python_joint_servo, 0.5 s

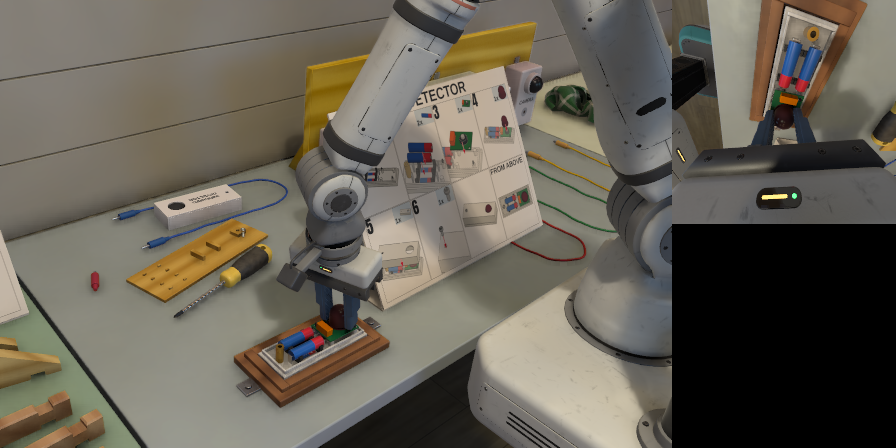R joints -48 27 129 -19 32 -43, 339 255 51, 6 -19 -98, 95 32 0, 27. Torso joints 502. Base. Camera -181 774 631, 62 -60 -51, -66 -74 6
arm.servo_j([-0.842, 0.467, 2.255, -0.339, 0.551, -0.758])
arm.gripper.move(0.027)
torso.move(0.502)
base.move(0.000, 0.000, 0.000)

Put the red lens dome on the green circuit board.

arm.servo_j([-0.842, 0.471, 2.254, -0.342, 0.548, -0.754])
arm.gripper.move(0.037)
